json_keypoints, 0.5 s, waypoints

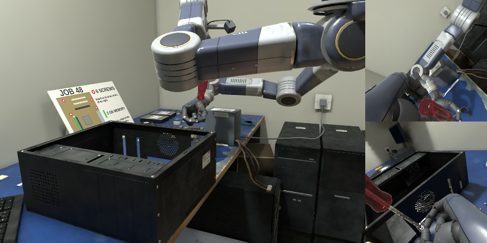R 538 -39 159, -59 58 -56, 74 67 -9, 0, tips 17 39 107, 20 51 108, 7 45 64, -10 42 57, -22 41 52. L 500 -23 342, 23 -12 -97, -10 98 -14, 23, tips 15 -28 125, 20 -68 126, 4 -63 125, -13 -59 121, -28 -61 109. Base. Camera 33 822 411, 53 -81 -24, -84 -55 -2
{"right": {"points": [609.4, -108.3, 226.6, 530.9, -45.9, 160.0, 545.7, -32.5, 158.2], "thumb": [17.4, 39.0, 106.5], "index": [19.5, 51.3, 107.7], "middle": [6.6, 44.8, 64.1], "ring": [-9.8, 42.1, 57.5], "little": [-21.8, 41.0, 51.9]}, "left": {"points": [472.3, -9.6, 457.9, 497.8, -2.5, 338.9, 502.3, -44.5, 345.0], "thumb": [15.1, -27.7, 124.8], "index": [20.2, -67.5, 125.8], "middle": [3.8, -63.4, 125.0], "ring": [-12.9, -59.1, 121.4], "little": [-27.6, -60.8, 108.8]}, "base": [0.0, 0.0, 0.000]}

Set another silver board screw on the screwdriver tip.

{"right": {"points": [609.5, -108.3, 226.6, 530.8, -46.0, 160.0, 545.9, -32.3, 158.1], "thumb": [18.2, 41.0, 105.1], "index": [19.8, 49.2, 106.4], "ring": [-9.9, 42.2, 57.3], "little": [-21.1, 40.2, 52.5]}, "left": {"points": [472.6, -9.2, 455.4, 499.0, -9.8, 337.6, 501.9, -36.5, 341.5], "thumb": [17.0, -54.7, 115.8], "index": [19.7, -45.6, 117.9], "middle": [4.9, -57.3, 122.6], "ring": [-12.9, -59.0, 121.4]}}
